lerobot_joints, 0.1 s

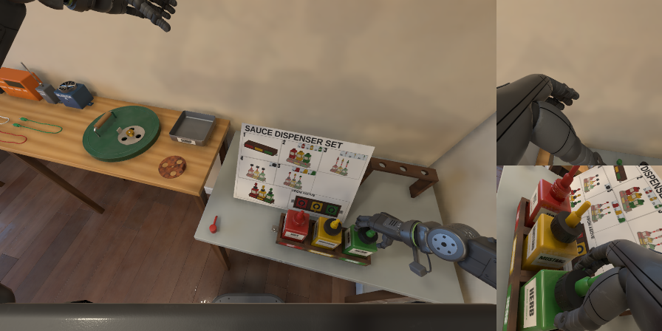R joints -49 72 7 116 77 -25 -30, 313 -349 143, -1 -1 -100, 76 65 -1, 54, tips 13 6 105, 20 73 105, 5 73 106, -8 33 53, -18 32 48. L joints 75 52 -43 105 82 -65 74, 562 141 610, 7 -81 -58, -99 -11 2, 81, tips 13 10 103, 18 -89 104, 3 -89 105, -11 -90 102, -24 -88 86. Torso joints 929. Base. Head 0 55. Camera 126 -2 768, 57 0 -82, 0 -100 0
{"right_j1.pos": -48.9, "right_j2.pos": 71.6, "right_j3.pos": 7.3, "right_j4.pos": 115.6, "right_j5.pos": 76.6, "right_j6.pos": -24.9, "right_j7.pos": -30.3, "right_grip.pos": 67, "right_thumb_x.pos": 13.0, "right_thumb_y.pos": 5.9, "right_thumb_z.pos": 104.6, "right_index_x.pos": 20.2, "right_index_y.pos": 72.7, "right_index_z.pos": 105.5, "right_middle_x.pos": 4.9, "right_middle_y.pos": 72.7, "right_middle_z.pos": 105.7, "right_ring_x.pos": -7.8, "right_ring_y.pos": 32.7, "right_ring_z.pos": 53.4, "right_little_x.pos": -17.6, "right_little_y.pos": 32.4, "right_little_z.pos": 48.0, "left_j1.pos": 74.7, "left_j2.pos": 52.3, "left_j3.pos": -42.9, "left_j4.pos": 105.3, "left_j5.pos": 82.2, "left_j6.pos": -65.0, "left_j7.pos": 74.4, "left_grip.pos": 100, "left_thumb_x.pos": 12.6, "left_thumb_y.pos": 10.3, "left_thumb_z.pos": 103.3, "left_index_x.pos": 17.7, "left_index_y.pos": -89.0, "left_index_z.pos": 104.3, "left_middle_x.pos": 3.3, "left_middle_y.pos": -89.5, "left_middle_z.pos": 105.3, "left_ring_x.pos": -10.6, "left_ring_y.pos": -90.1, "left_ring_z.pos": 102.1, "left_little_x.pos": -23.6, "left_little_y.pos": -87.9, "left_little_z.pos": 85.7, "t1.pos": 928.5, "forward.pos": 0.0, "left.pos": 0.0, "turn_left.pos": 0.0, "pan.pos": 0.1, "tilt.pos": 55.0}

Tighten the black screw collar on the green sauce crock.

{"right_j1.pos": -31.4, "right_j2.pos": 71.9, "right_j3.pos": -3.4, "right_j4.pos": 106.5, "right_j5.pos": 102.8, "right_j6.pos": -44.2, "right_j7.pos": -75.6, "right_grip.pos": 66, "right_thumb_x.pos": 13.0, "right_thumb_y.pos": 6.4, "right_thumb_z.pos": 104.6, "right_index_x.pos": 20.2, "right_index_y.pos": 72.5, "right_index_z.pos": 105.5, "right_middle_x.pos": 4.9, "right_middle_y.pos": 72.5, "right_middle_z.pos": 105.6, "right_ring_x.pos": -7.7, "right_ring_y.pos": 32.5, "right_ring_z.pos": 53.8, "right_little_x.pos": -17.7, "right_little_y.pos": 32.5, "right_little_z.pos": 49.7, "left_j1.pos": 74.6, "left_j2.pos": 52.5, "left_j3.pos": -42.8, "left_j4.pos": 105.8, "left_j5.pos": 82.2, "left_j6.pos": -64.9, "left_j7.pos": 74.6, "left_grip.pos": 100, "left_thumb_x.pos": 12.6, "left_thumb_y.pos": 10.3, "left_thumb_z.pos": 103.3, "left_index_x.pos": 17.8, "left_index_y.pos": -89.0, "left_index_z.pos": 104.3, "left_middle_x.pos": 3.3, "left_middle_y.pos": -89.5, "left_middle_z.pos": 105.3, "left_ring_x.pos": -10.6, "left_ring_y.pos": -90.1, "left_ring_z.pos": 102.1, "left_little_x.pos": -23.6, "left_little_y.pos": -87.9, "left_little_z.pos": 85.8, "t1.pos": 929.8, "forward.pos": 0.1, "left.pos": 0.0, "turn_left.pos": 0.0, "pan.pos": 0.0, "tilt.pos": 55.0}
